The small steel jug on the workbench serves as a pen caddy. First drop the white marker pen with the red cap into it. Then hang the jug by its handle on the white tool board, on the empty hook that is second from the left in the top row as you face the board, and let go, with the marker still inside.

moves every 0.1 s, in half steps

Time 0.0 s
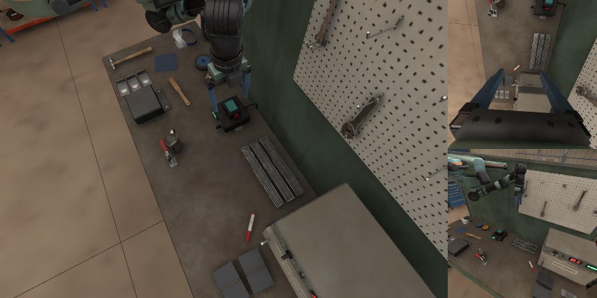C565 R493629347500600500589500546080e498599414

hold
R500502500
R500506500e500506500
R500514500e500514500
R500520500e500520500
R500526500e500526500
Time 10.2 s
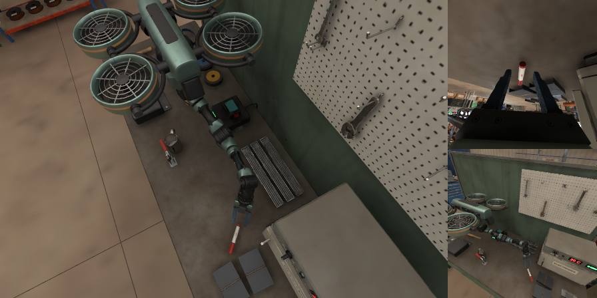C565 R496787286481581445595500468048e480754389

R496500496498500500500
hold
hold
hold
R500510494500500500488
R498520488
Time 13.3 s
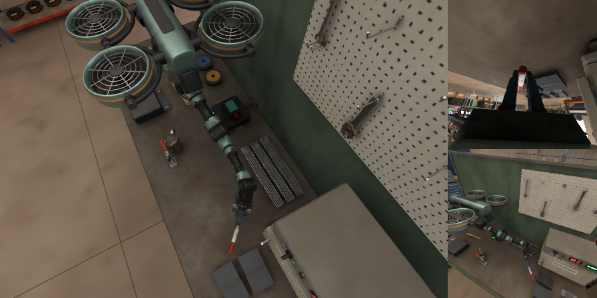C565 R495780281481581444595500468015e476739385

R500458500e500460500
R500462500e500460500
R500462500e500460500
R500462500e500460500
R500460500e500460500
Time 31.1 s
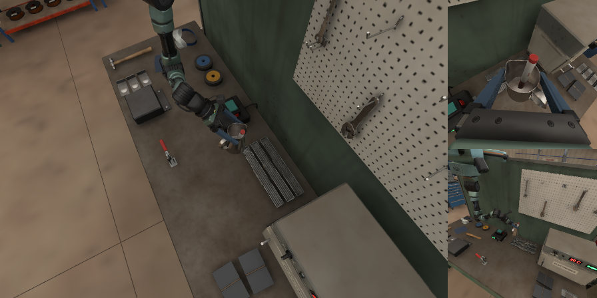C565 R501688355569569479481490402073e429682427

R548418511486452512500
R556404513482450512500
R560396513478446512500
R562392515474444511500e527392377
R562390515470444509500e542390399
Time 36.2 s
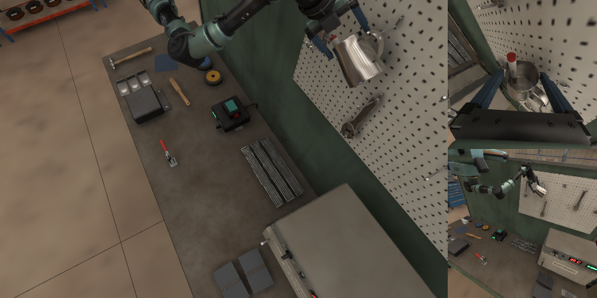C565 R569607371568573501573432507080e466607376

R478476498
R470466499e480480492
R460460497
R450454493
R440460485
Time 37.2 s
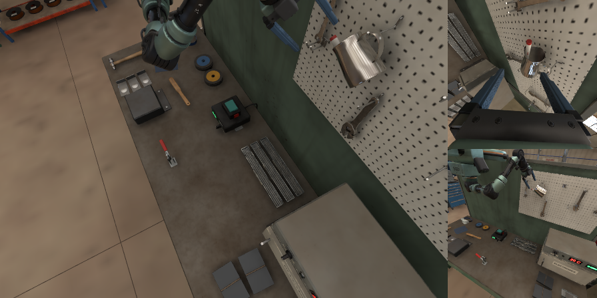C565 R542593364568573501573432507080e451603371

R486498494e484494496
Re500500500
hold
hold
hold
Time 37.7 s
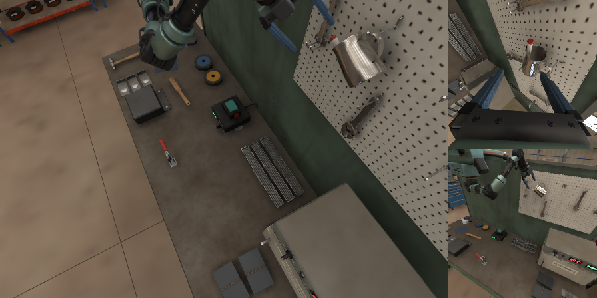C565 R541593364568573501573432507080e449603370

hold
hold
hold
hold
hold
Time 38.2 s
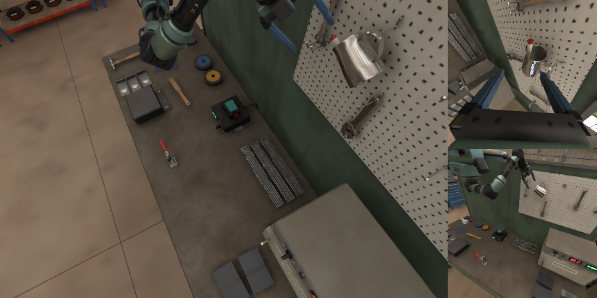C565 R541593364568573501573432507080e449603370

hold
hold
hold
hold
hold
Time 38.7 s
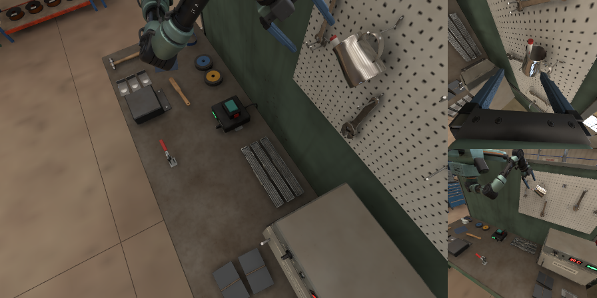C565 R541593364568573501573432507080e449603370

done
